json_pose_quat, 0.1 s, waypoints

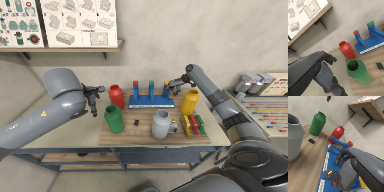R 603 -400 200, 2 5 -100, 58 82 5, 7, tips 17 30 107, 25 63 109, 6 44 75, -13 40 66. L 514 96 333, 0 0 -100, -100 0 0, 96, tips 17 13 122, 29 -106 123, 6 -107 125, -18 -107 121. Base. Head -18 42. Camera 130 -26 683, 71 -23 -67, -31 -95 0
{"right": {"position": [0.603, -0.400, 0.200], "rotation": [0.003, 0.302, 0.953, 0.026], "gripper": 0.007, "thumb": [0.017, 0.030, 0.107], "index": [0.025, 0.063, 0.109], "middle": [0.006, 0.044, 0.075], "ring": [-0.013, 0.040, 0.066]}, "left": {"position": [0.514, 0.096, 0.333], "rotation": [0.000, 0.707, -0.707, 0.000], "gripper": 0.096, "thumb": [0.017, 0.013, 0.122], "index": [0.029, -0.106, 0.123], "middle": [0.006, -0.107, 0.125], "ring": [-0.018, -0.107, 0.121]}, "base": [0.000, 0.000, 0.000], "head": [-0.319, 0.732]}

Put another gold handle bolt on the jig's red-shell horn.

{"right": {"position": [0.602, -0.397, 0.207], "rotation": [0.008, 0.308, 0.951, 0.027], "thumb": [0.018, 0.029, 0.108], "index": [0.026, 0.064, 0.109], "middle": [0.006, 0.044, 0.074]}, "left": {"position": [0.514, 0.096, 0.334]}}
